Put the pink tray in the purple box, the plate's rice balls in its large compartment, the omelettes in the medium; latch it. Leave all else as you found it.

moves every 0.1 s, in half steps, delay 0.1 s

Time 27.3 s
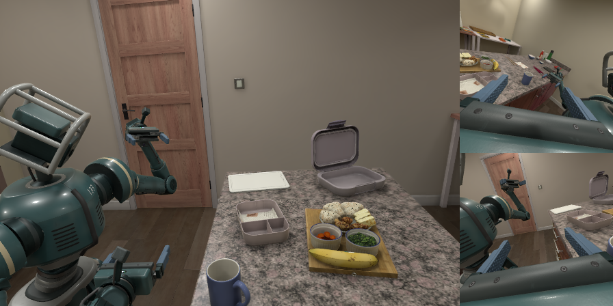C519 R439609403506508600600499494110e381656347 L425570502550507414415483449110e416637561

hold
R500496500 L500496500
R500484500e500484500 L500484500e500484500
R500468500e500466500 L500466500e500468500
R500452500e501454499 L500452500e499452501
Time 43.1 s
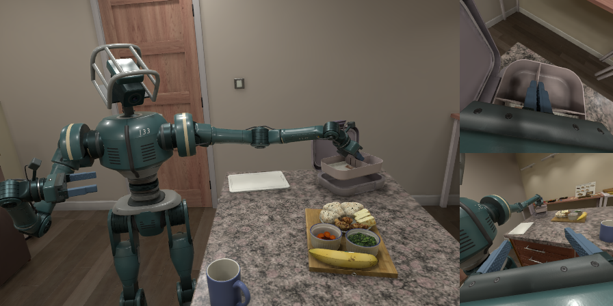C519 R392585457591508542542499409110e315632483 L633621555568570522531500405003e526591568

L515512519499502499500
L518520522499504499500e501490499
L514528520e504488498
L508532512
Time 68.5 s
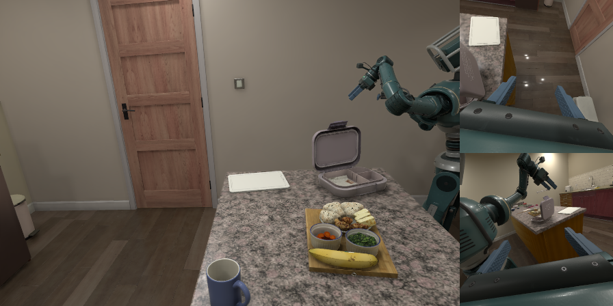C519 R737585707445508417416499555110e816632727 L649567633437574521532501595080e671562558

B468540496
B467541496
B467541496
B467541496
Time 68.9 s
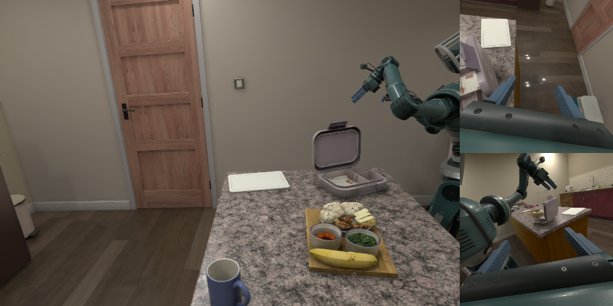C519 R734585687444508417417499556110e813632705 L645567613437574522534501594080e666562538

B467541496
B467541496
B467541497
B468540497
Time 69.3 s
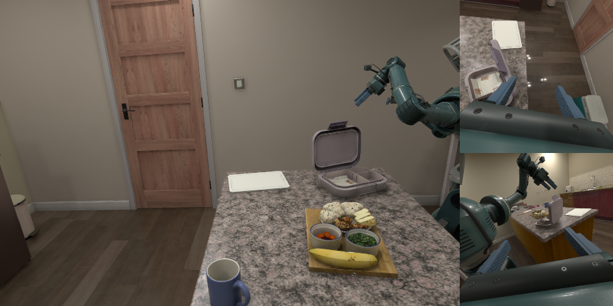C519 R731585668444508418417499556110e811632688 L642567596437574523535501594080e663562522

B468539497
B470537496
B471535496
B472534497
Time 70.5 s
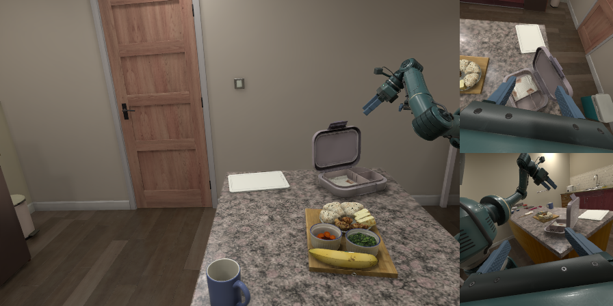C519 R723585619442508419419499559110e802632635 L632567549438574524537500593080e650562473

B491511499
B493508499
B496505500
hold
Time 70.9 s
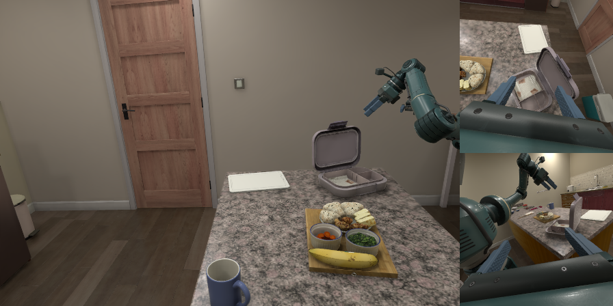C519 R722585615441508419419499559110e802632631 L631567545438574524537500593080e649562469

hold
hold
hold
hold
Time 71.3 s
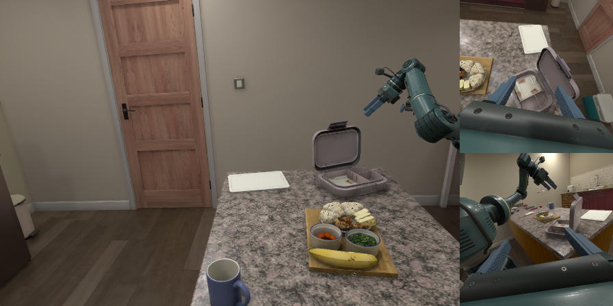C519 R722585615442508419419499559110e801632631 L631567545438574524537501593080e649562469

hold
hold
L494508489500498500500
L486516477500494500500
L474530460500488497500
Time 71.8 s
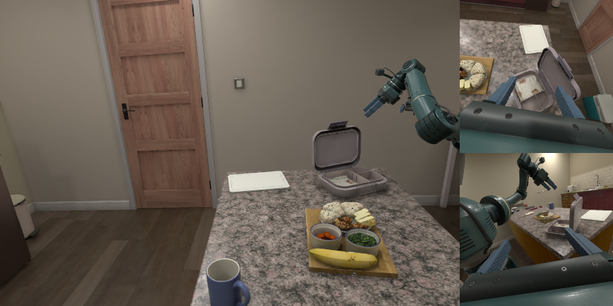C519 R722585615442508419419499559110e801632631 L630568544438575524536501593080e649562468

L463540445500482497500
L455552430498478496500
L450558421498476496505
L449560419500476497500
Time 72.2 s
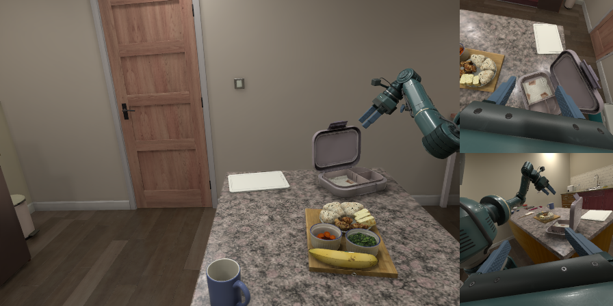C519 R722585615442508419419499559110e801632631 L620578530437576514521500598080e653576459

L449560419500476497500
L449560419498476496500
L449558419498474496500e538544467
L449558419500474497500
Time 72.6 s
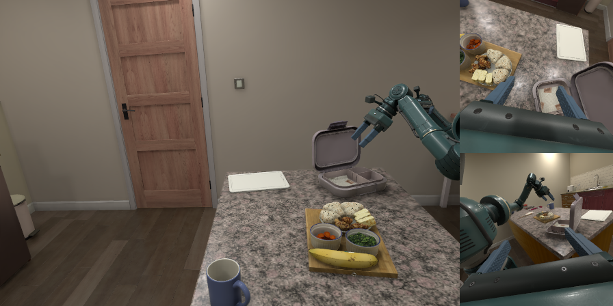C519 R722585615441508419419499559110e801632631 L611590515438578504506500600085e658586453

L449560419500476497500
L450560421501476496500
L450560421501474496500
L450560421500474497500
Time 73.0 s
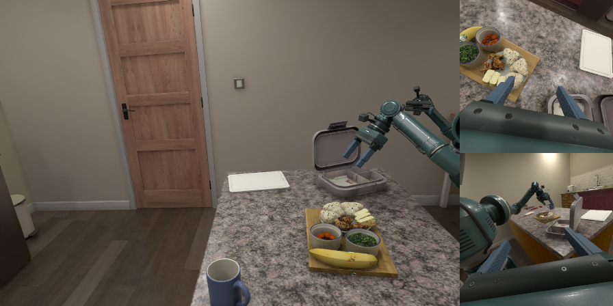C519 R722585615441508419419499559110e801632631 L600602499440580493488500599085e666594448

L452558422500476497500e522512487
L455552427500478497500e515504489
L460546437500482497500
L471534455501486499500
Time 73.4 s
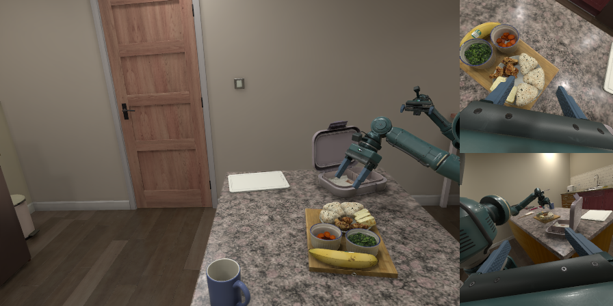C519 R722585615441508419419499559110e801632631 L589615481445582483470500595085e671597445

L481522470500490500500
L491510486
hold
L500500500500500500500
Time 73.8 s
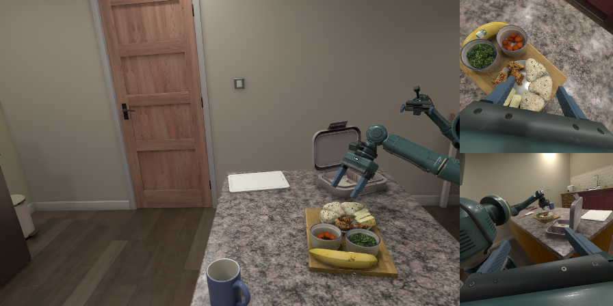C519 R722585615441508419419499559110e801632631 L587618478446582480466500594085e671598445

hold
L500500500500500500497
L500506503504498501496
L497514506509496502500
L495526506514492505497
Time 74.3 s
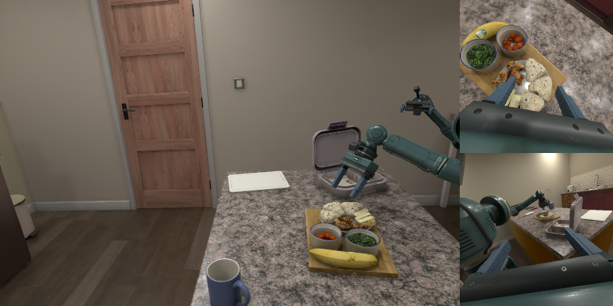C519 R722585615442508419419499559110e801632631 L587619478446582481465498594081e672598445

L491536508517490508500
L491540508517490508500
L491540508515492508500
L493536507509494505500
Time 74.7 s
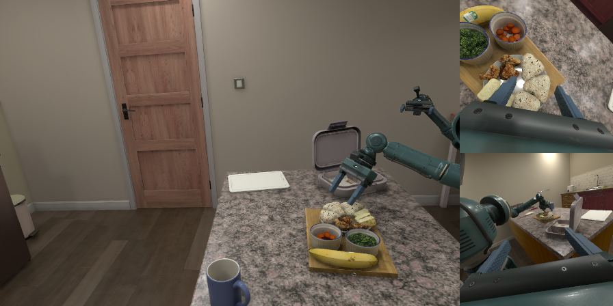C519 R722585615442508419419499559110e801632631 L585626480443581487459486590078e674602444

L495534506
L495532503503500500500
L495534503
L495530503500500500500
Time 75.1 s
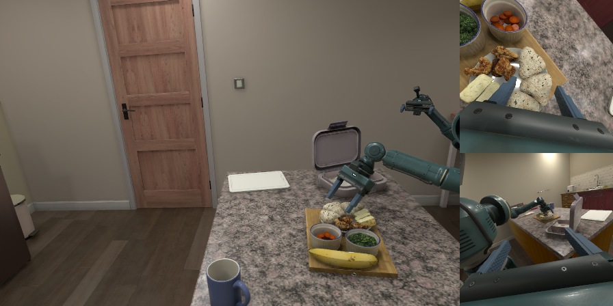C519 R722585615442508419419499559110e801632631 L584633481442581489458482589078e675604445

L496526504
L497514503
hold
hold
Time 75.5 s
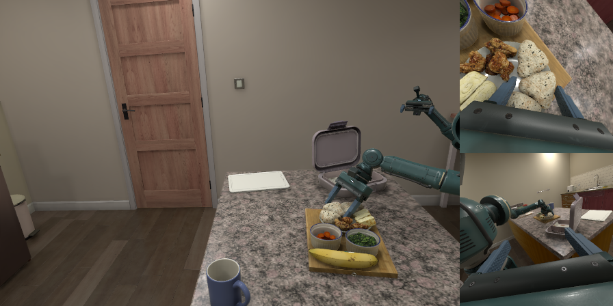C519 R722585615441508419419499559110e801632631 L583638481442581488457482589078e674604445

L500500500500500500497
L500500500500500500496
hold
L500500500500500500497
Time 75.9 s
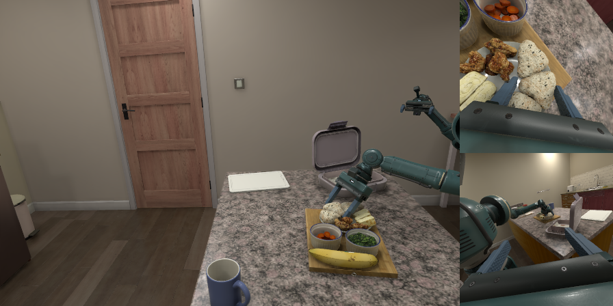C519 R722585615442508419419499559110e801632631 L583638481442581488457482589074e674604445

hold
L500500500500500500497
hold
L500500500500500500497
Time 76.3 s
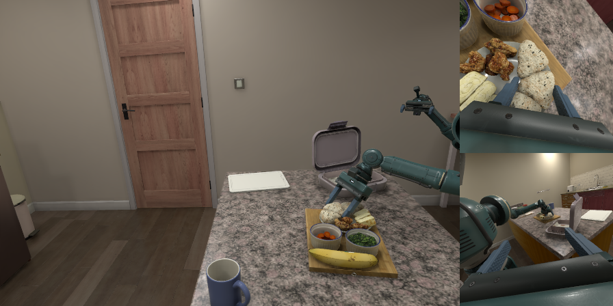C519 R722585615442508419419499559110e801632631 L583638481442581488457482589068e674604445

hold
hold
hold
hold
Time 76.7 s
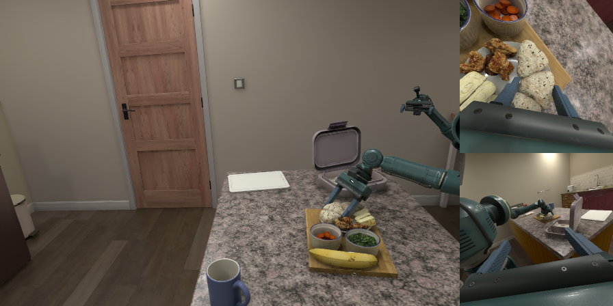C519 R722585615442508419419499559110e801632631 L583638481442581488457482589066e674604445

L500486500
L500468500
L500446500500500500497e493484499
L501434501500500500496
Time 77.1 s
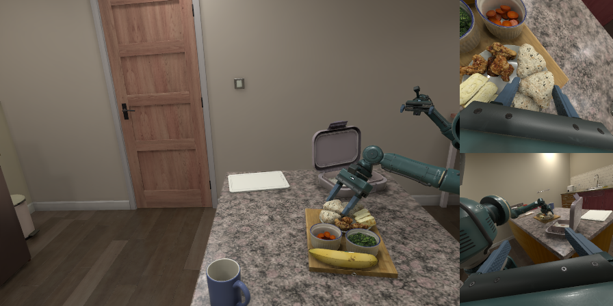C519 R722585615442508419419499559110e801632631 L583632481442581488458482589064e674603445

L505430512500504500500
L509432526497506500500
L516444554496512499500
L524458581493520499500
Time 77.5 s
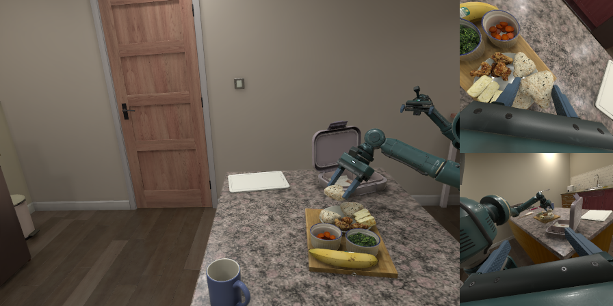C519 R722585615442508419419499559110e801632630 L584619485442581489460484590063e671600446

L528474600493524499500
L532484609493526499500
L533494610491528498500
L535500611490528499500
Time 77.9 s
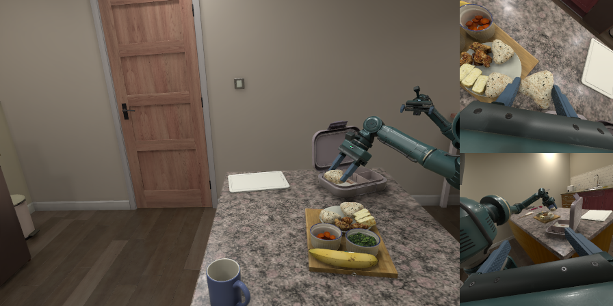C519 R722585615442508419419499559110e801632630 L591614508441581496479490597063e662592451

L535506611493526499500
L535512611493526499500
L532520609493526499500
L531526603491526498500
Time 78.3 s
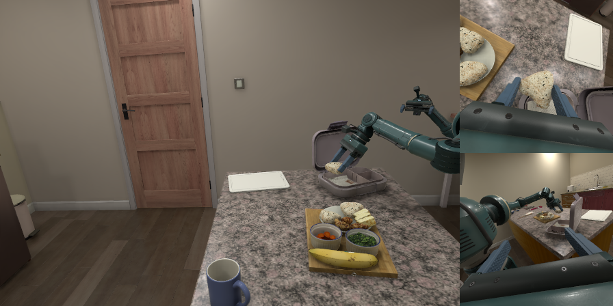C519 R722585615442508419419499559110e801632630 L598616529441581501496496600063e655583457

L524534584494522497500
L516542563497516497500
L508542536
L501534517
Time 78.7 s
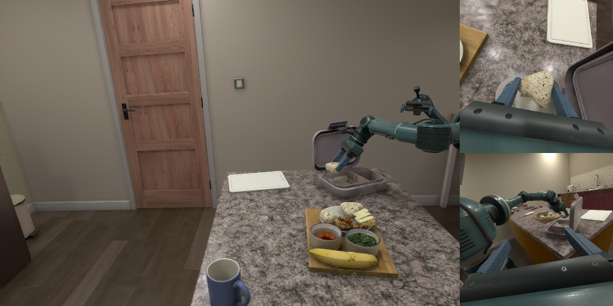C519 R722585615441508419419499559110e801632630 L603624545443582505509500600063e648570468

L499518504500502500500
L500506500
L500500500
hold
L500502500
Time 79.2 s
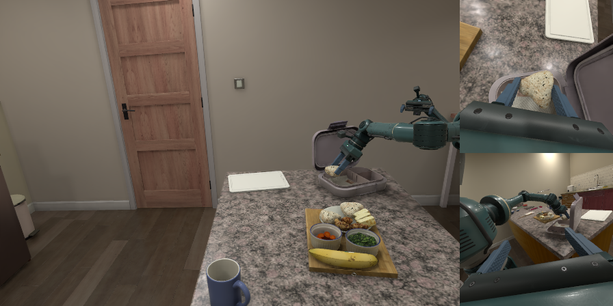C519 R722585615442508419419499559110e801632630 L603627546443582506510500599063e647569470

L503510503500496500500
L503520505501494501500e494486516
L503526505e494482519
L502530504500498500500
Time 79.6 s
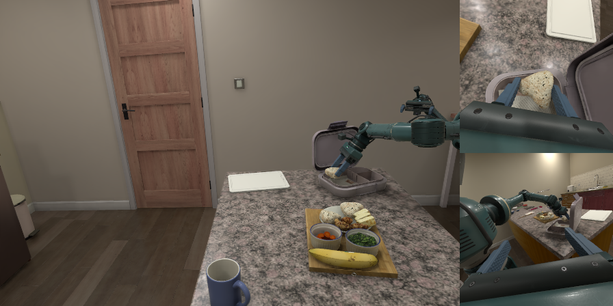C519 R722585615441508419419499559110e801632630 L603630546443582505507499600062e646568472

L501530501
L500532500
L500530500e495488517
L500530500
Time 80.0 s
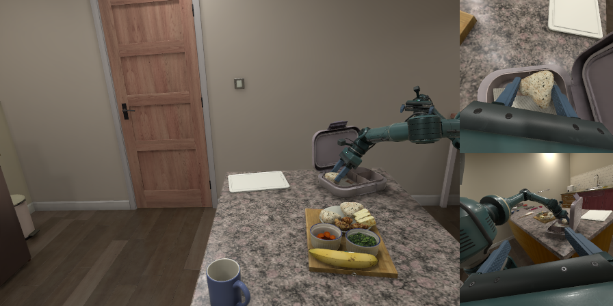C519 R722585615442508419419499559110e801632630 L603637547443582504507500600063e645566475

L500526500
L501526499
L500516500
hold
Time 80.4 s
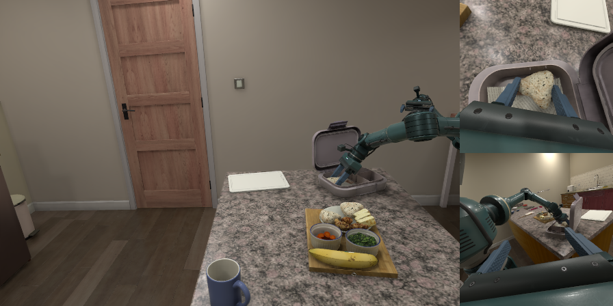C519 R722585615442508419419499559110e801632630 L603642547443582504507500600063e644564478

hold
hold
L500500500500500500513
hold
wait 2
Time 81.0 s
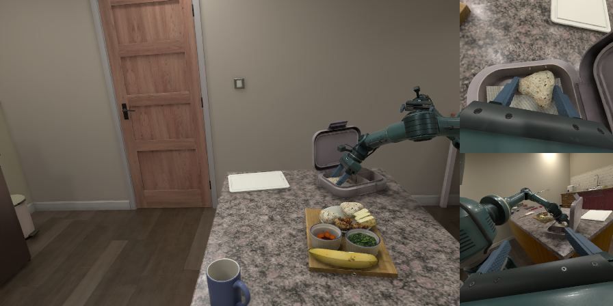C519 R722585615442508419419499559110e801632630 L603642547443582504507500600076e644564478

L499492499
L499480499
L500462500
L501446499
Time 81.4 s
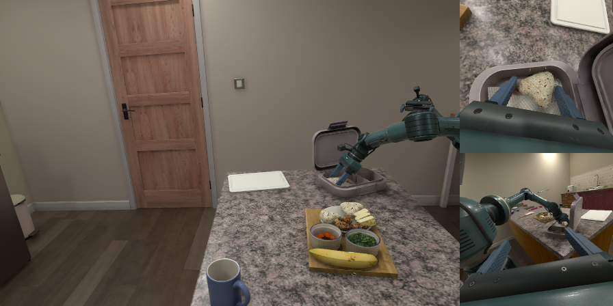C519 R722585615442508419419499559110e801632630 L603640547443582504507500600076e645564476

L501430493
L501420484
L498424460501504501500
L495444434504510501500
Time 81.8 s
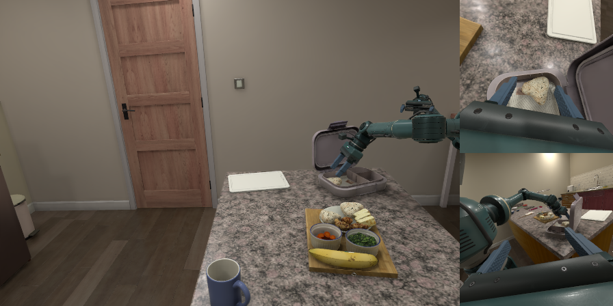C519 R722585615442508419419499559110e801632630 L603625545443582505508499600076e648568467

L492466413506514500503e562658416
L490478400507516498500e577656432
L490486392506518500500e584634451
L491490387507518501500e584606463
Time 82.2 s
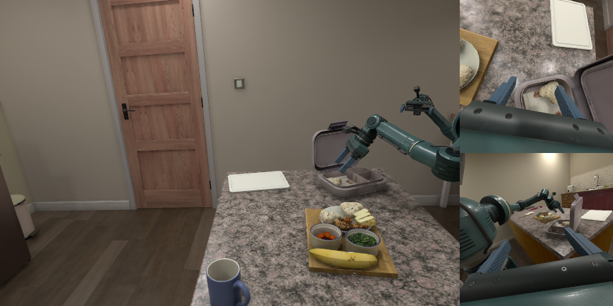C519 R722585615442508419419499559110e801632630 L601617527444581516519494598079e663599452

L489496386507518498500
L489502386505518494500
L491508390504518490500
L493512391502518486500
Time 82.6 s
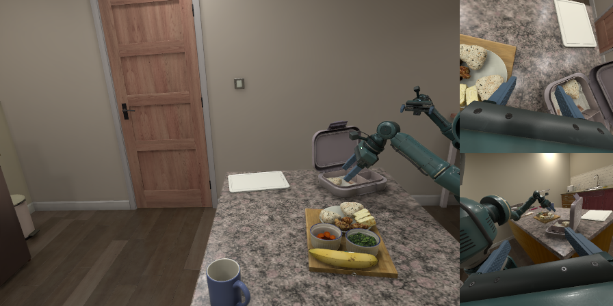C519 R722585615442508419419499559110e801632631 L599616504449581528532488594079e676612448

L494516396500518482500
L496518402499516480500
L497516419498514482500
L498510442498510487500
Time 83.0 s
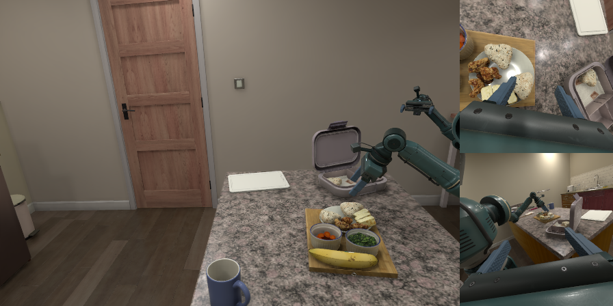C519 R722585615441508419419499559110e801632631 L598619483463587534541482589079e678611446

L499506465498506490500
L499504483498502496500
hold
hold
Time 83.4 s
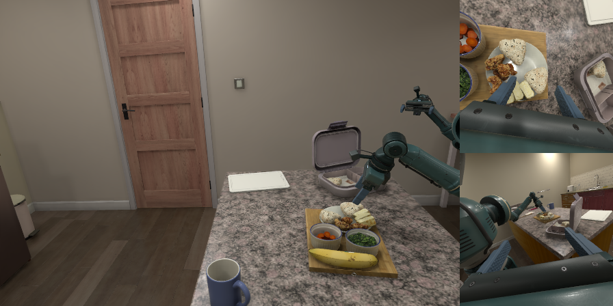C519 R722585615441508419419499559110e801632631 L598621476470589535544481588079e677610446

hold
L496510507
L492524512497500500500
L490538518
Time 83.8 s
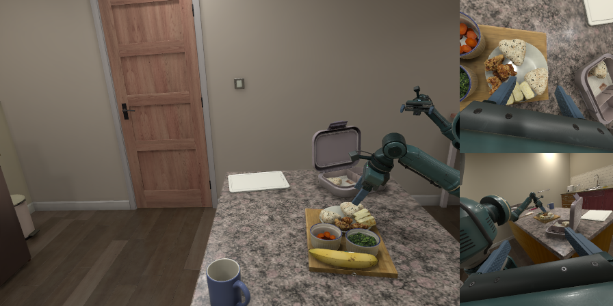C519 R722585615442508419419499559110e801632631 L597623477469589534544482588079e677610446

L488544519497498500500
L491542516
L496538510
L500536506
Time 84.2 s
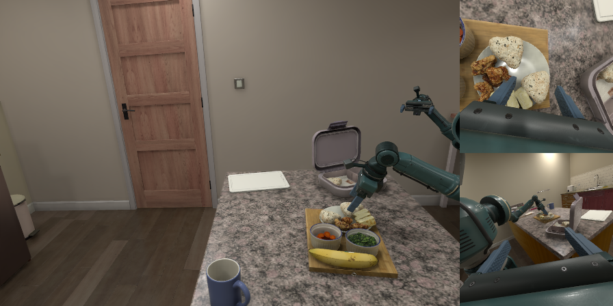C519 R722585615441508419419499559110e801632631 L595630480469589532543483589079e678612447

L500534506
L500530506
L502526504
L501516501
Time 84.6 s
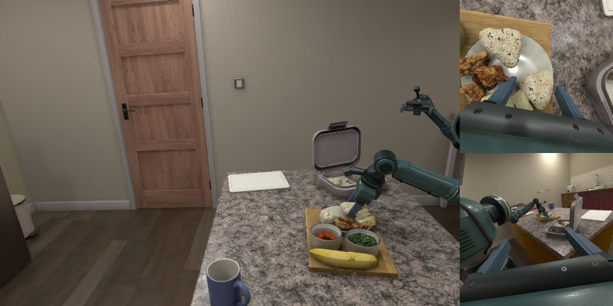C519 R722585615442508419419499559110e801632631 L596638482469589533543483589079e680614447

hold
hold
L500500500500500500497
hold
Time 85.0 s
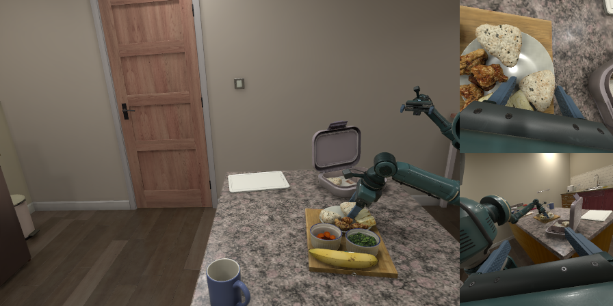C519 R722585615442508419419499559110e801632631 L596639482469589533543483589076e680615447

L500500500500500500497
hold
L500500500500500500497
hold
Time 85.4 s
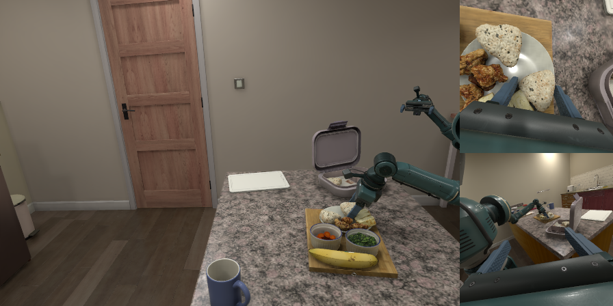C519 R722585615442508419419499559110e801632631 L596639482469589533543483589070e680615447

L500500500500500500497
hold
L500500500500500500497
hold
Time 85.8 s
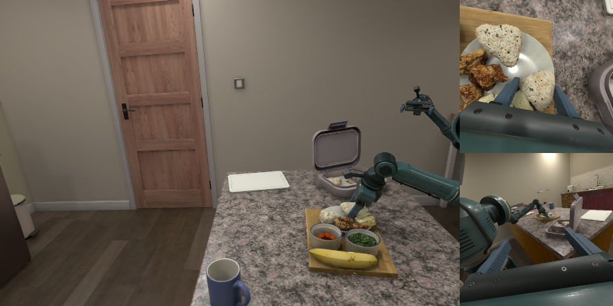C519 R722585615442508419419499559110e801632631 L596639482469589533543483589064e680615447

L500500500500500500497
hold
hold
hold
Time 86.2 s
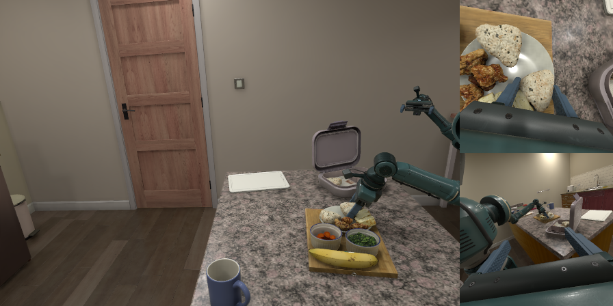C519 R722585615442508419419499559110e801632631 L596639482469589533543483589062e680615447

L500488500
L500472500
L500452503
L500438503
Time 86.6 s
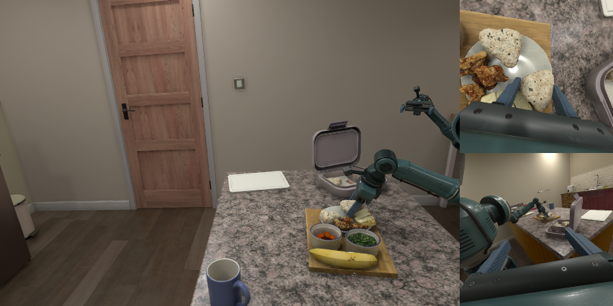C519 R722585615442508419419499559110e801632631 L596634482469589533543483589062e679613447

L503430508500504503500
L507432519499506504500
L514442542500514508497
L519454566501520511496
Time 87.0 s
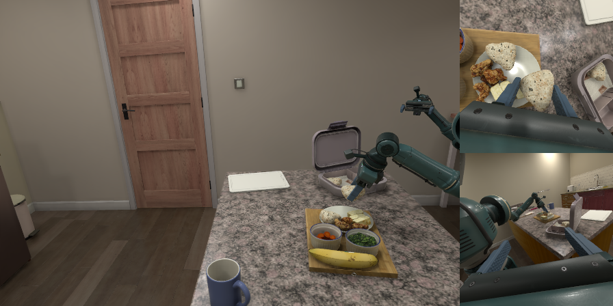C519 R722585615442508419419499559110e801632631 L597620486468588534548484586060e675609447

L526468585501528514500
L531480597501532514500
L533492602499532513500
L534500603498532511500
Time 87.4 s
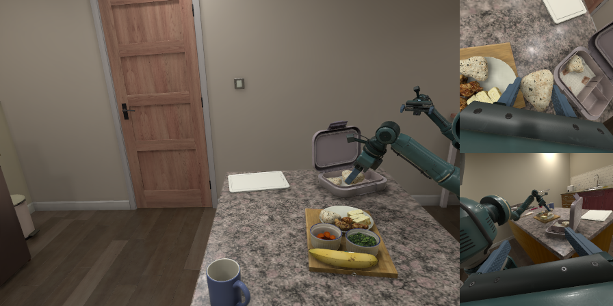C519 R722585615442508419419499559110e801632631 L603615505467585541566490574059e673609448

L534506603495534509500
L535510601492534506500
L535518596490532502500
L532526587489530501500
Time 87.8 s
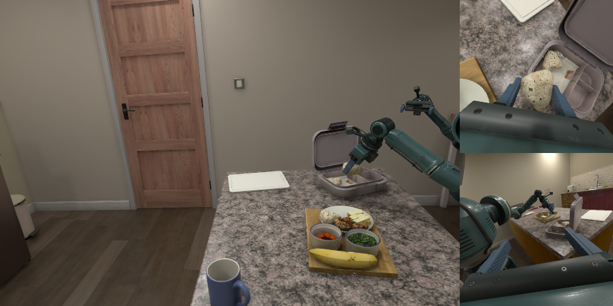C519 R722585615442508419419499559110e801632631 L611618526473586543582497557059e667604451

L524536570490524502500
L516540552494516500500
L507540531497508500500e489478503
L501532514
